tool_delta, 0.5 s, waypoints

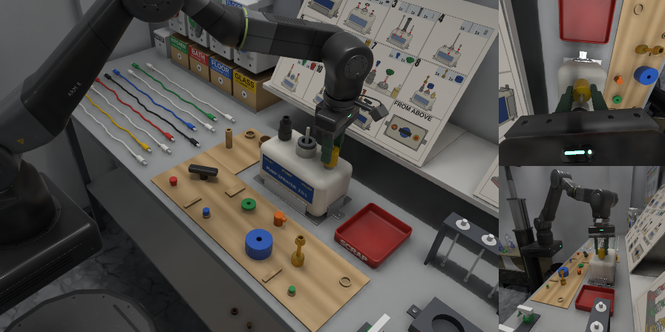R 186 570 721, 0 100 0, -63 0 -78, 32. Base. Camera 1510, 1 65 76, 100 -1 0

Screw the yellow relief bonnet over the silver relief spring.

R500500502500500624493 B500500500
